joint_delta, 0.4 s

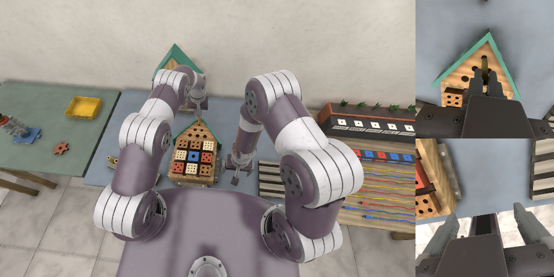R joints -24 28 47 107 0 -3 24, 299 -82 977, 0 0 -100, 0 -100 0, 94. L joints -8 66 15 55 0 44 8, 575 113 984, -1 0 -100, 0 -100 0, 11. Torso joints 905. Base. Camera 10 7 1763, 49 5 -87, 11 -99 0

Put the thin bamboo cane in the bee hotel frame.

R500501500499498501502500 L500509502494501492500489 B500500500
